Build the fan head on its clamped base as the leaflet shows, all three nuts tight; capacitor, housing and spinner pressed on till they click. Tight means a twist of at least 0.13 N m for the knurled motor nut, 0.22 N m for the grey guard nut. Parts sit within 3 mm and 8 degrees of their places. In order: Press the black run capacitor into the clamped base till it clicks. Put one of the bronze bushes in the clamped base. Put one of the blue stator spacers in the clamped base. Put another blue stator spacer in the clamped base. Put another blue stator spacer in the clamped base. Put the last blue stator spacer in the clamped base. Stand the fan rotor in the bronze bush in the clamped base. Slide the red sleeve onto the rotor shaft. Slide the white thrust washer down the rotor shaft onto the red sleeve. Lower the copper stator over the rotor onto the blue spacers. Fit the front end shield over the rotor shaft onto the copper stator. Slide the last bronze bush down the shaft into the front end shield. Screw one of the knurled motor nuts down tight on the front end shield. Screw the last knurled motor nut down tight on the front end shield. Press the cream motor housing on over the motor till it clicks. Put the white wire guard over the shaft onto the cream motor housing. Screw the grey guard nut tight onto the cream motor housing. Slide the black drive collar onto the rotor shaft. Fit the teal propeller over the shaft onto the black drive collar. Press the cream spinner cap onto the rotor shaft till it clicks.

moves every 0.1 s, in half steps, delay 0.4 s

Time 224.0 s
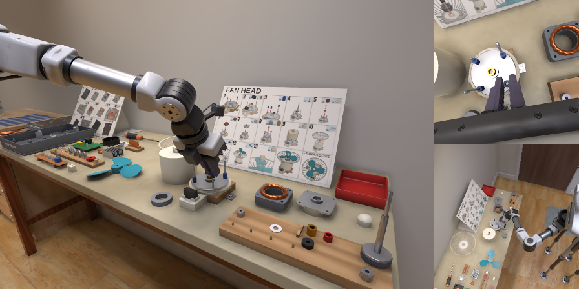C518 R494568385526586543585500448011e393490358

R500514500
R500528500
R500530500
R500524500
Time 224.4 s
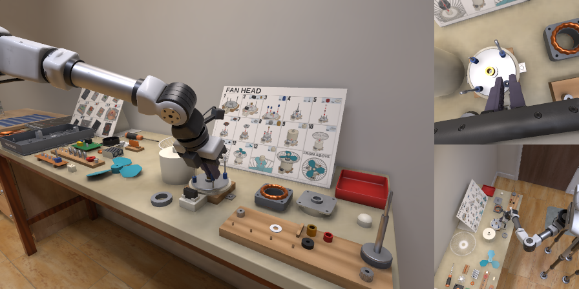C518 R495570385526586543585500448011e393492359

R500512500
hold
hold
R500502500498500501510
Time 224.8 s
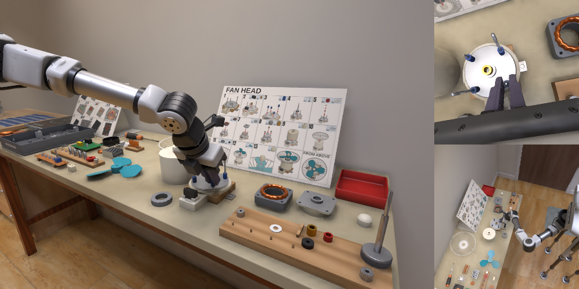C518 R494575385526587543585500448011e394495359

hold
hold
hold
hold
hold
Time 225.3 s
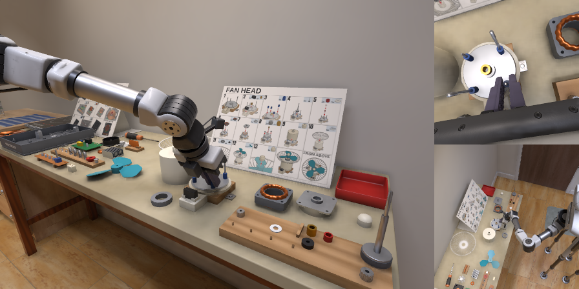C518 R494575385526587542585500448011e394496359

R499492498
R498476497
R497464483e493470495
R497460458
R515468437
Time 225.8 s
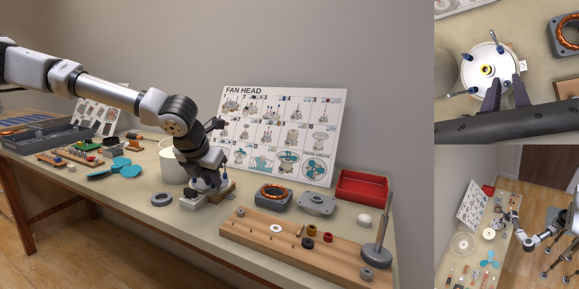C518 R494576385526587542585500448021e394496359

R546482426
R569496422
R578500422e595508522
R576500423e601506517
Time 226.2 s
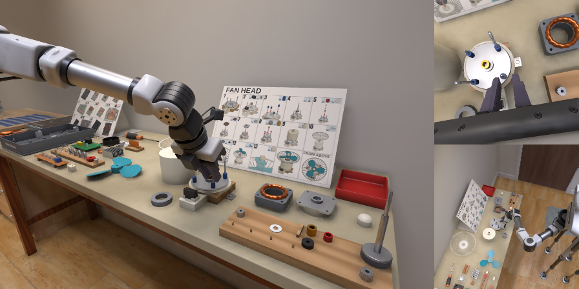C518 R494568379526587542585500448021e393491358

R576500423
R576500423
R576500423
R577500425500500500503
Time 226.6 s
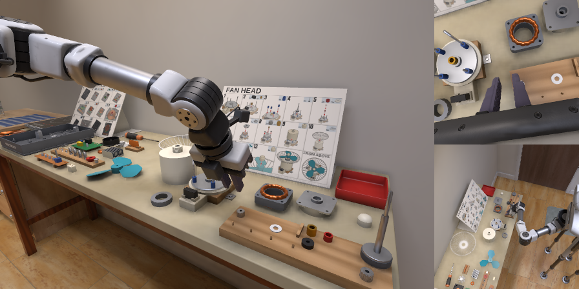C518 R508567363526587542585500448021e407491362

R576500423
R574500424
R574502424e604506469
R577502425
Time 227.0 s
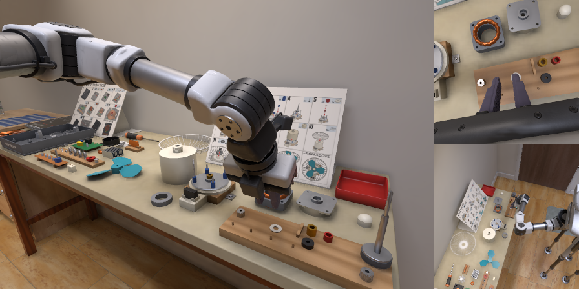C518 R525567347526587542585500448021e430494363

R578500426
R574504440
R572510460
R557512484
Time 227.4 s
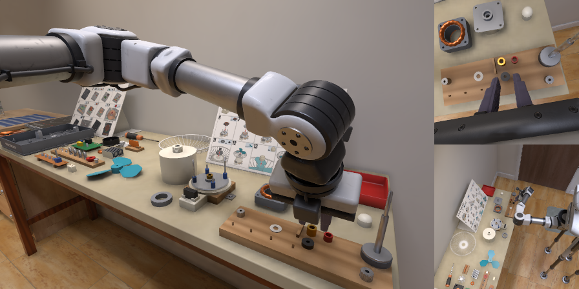C518 R541567330526587543585500448024e452496359

R540512505
R521510513
hold
hold
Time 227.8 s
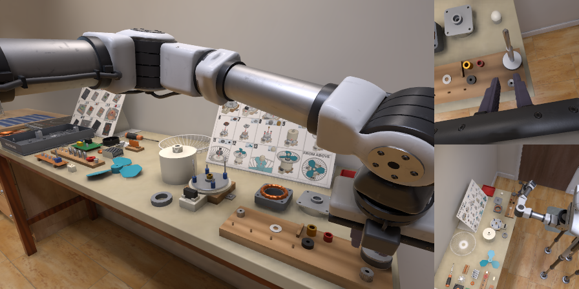C518 R557568319526587543585500448024e471499350

R498500501
hold
hold
R505504509
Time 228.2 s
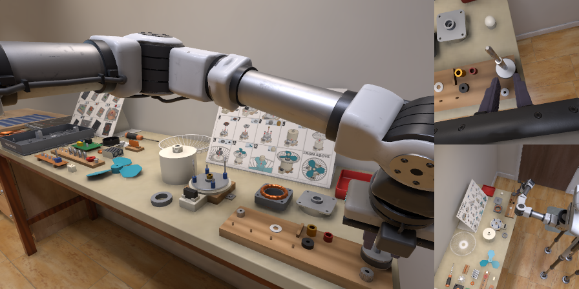C518 R561570321526587542585500448024e474501348

R512508516
R514512522
R515514523
R513512523
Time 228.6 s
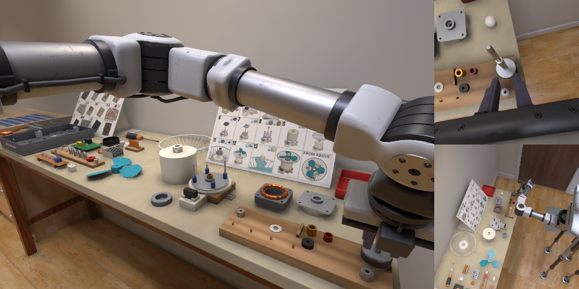C518 R561570321526587542585500448024e474501348

R511510519
R506506510
hold
hold
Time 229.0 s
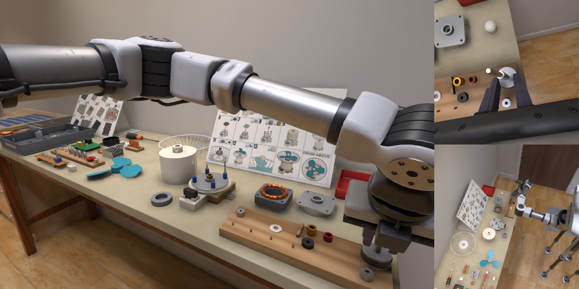C518 R564573326526587542585500448024e474502348

R500500500500500500476
hold
hold
hold
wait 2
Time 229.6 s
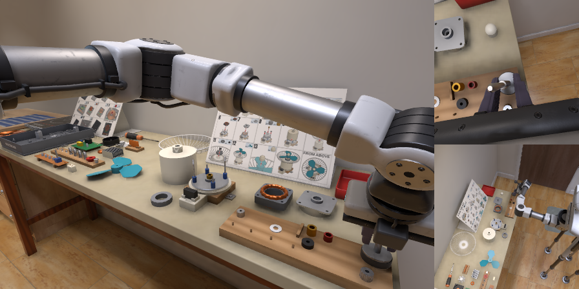C518 R565574328526587542585500448024e474503348

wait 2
R500484500
R497466502
R485448513
R467444530
R443456550
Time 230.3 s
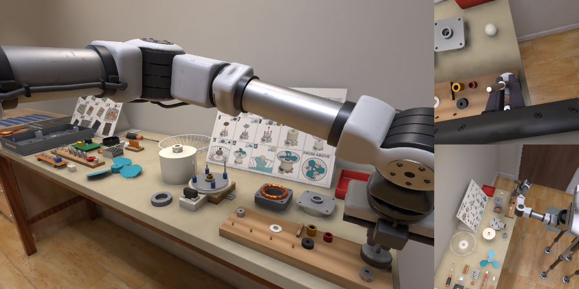C518 R565574328526587542585500448009e474503348

R426472564
R418480571
R418480571
R418480571
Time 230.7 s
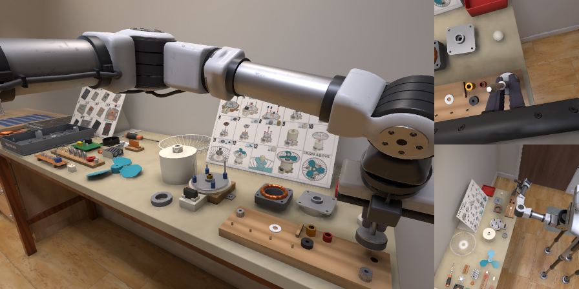C518 R561565331526587542585500447009e469498351

R418482571
R417482572
R417480572
R418480571
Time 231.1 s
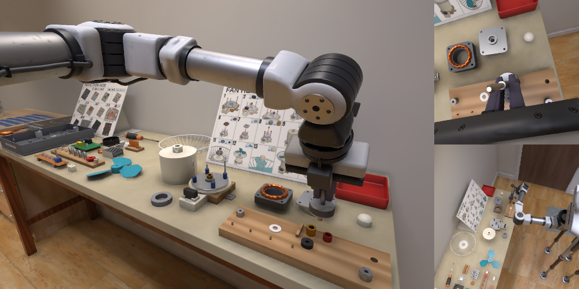C518 R545560345526587542585500447009e450494359

R418482571e399482495
R418482571e402480489
R417480572
R417480572
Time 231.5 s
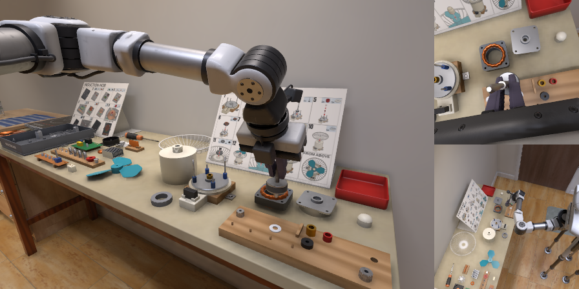C518 R527556360526587542585500447009e427491363

R418482571
R427486566
R438492560
R457502547
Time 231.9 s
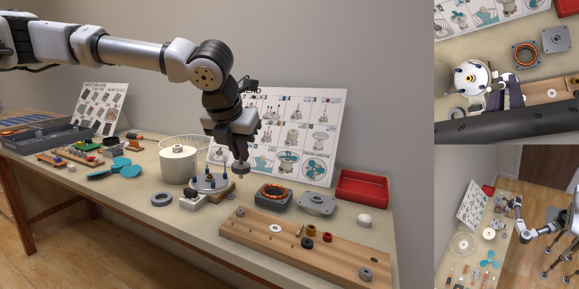C518 R509552376526587542585500447009e406488361

R478508531502500499500
R493508516
hold
hold
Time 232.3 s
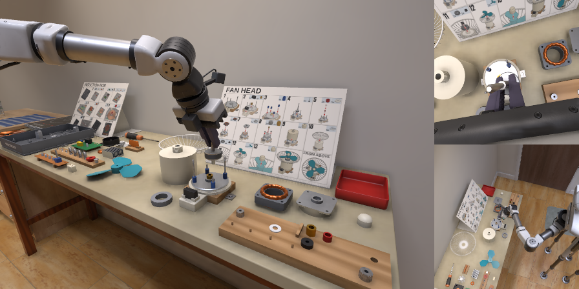C518 R494550390526587542585500447009e389487356

hold
hold
R501512502
R503528505
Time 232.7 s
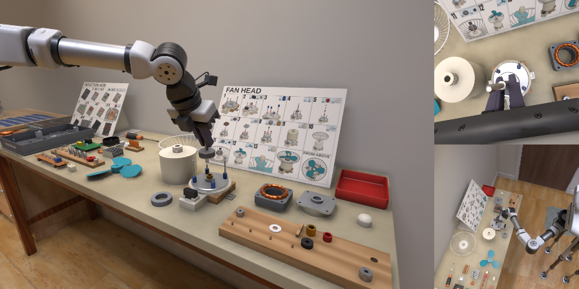C518 R491551394526587542585500447009e387489355

R507538508
R508540509
R503532505
R501520502
R500514500
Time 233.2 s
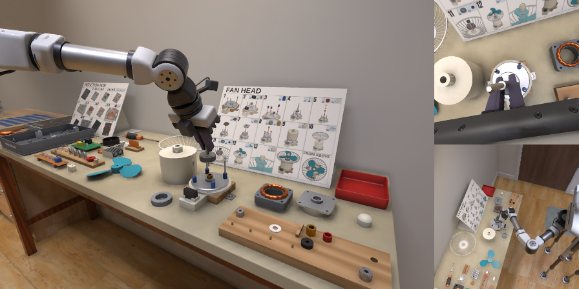C518 R491555395526587542585500447009e388490356

R500512500
hold
hold
hold
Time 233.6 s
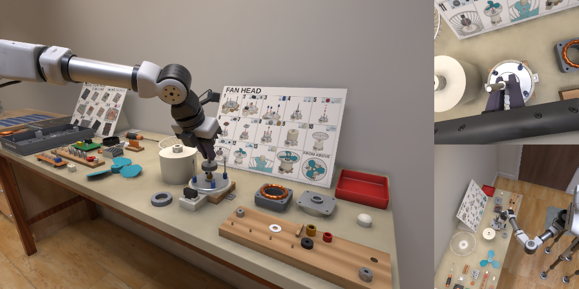C518 R492562396526587542585500447009e389495357

hold
R500504500
R500510500
R500512500
R499510498
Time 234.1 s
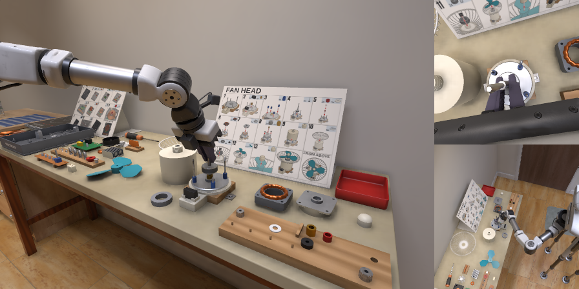C518 R492563396526587543585500447009e389496357

hold
hold
R500502500
hold
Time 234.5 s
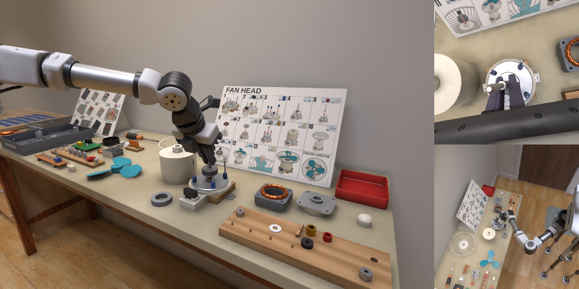C518 R492565396526587543585500447009e389497357

R500502500500500500515
hold
hold
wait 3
R500498500
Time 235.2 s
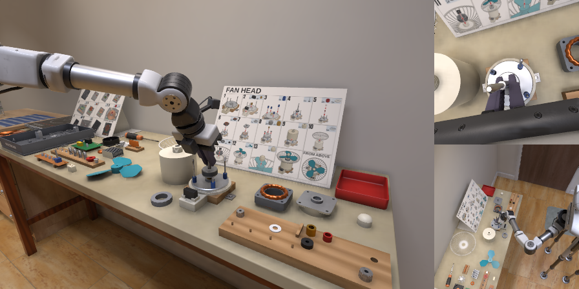C518 R492565396527586543585500447009e389497357

R498486497
R493472488
R484458468
R478452448500498500500
R493464442500492500500e496466493
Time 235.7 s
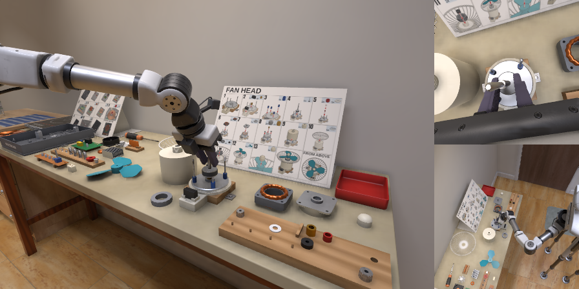C518 R492566396527586543585500447024e389497357

R518482442500484500500
R540500445498476501500
R553510447498468501500
R564516446500464500500
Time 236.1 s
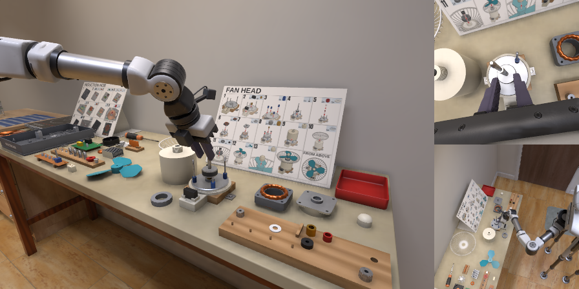C518 R489558389526586543585500448024e385492355

R570520445500462500500
R573520443500462500500
R573522443500462500500
R572522444500464500500
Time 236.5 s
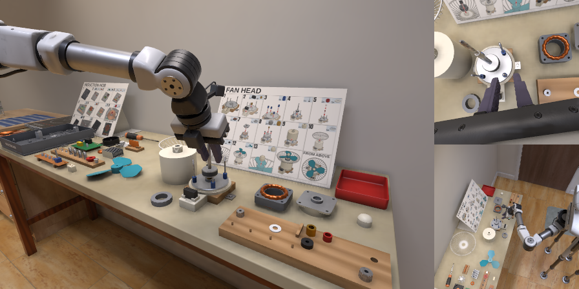C518 R496556378519587546593500463024e397490359

R571522442500464500500
R571520442500464500500
R572520441500464500500e621522471
R571522442500462500500e620500460
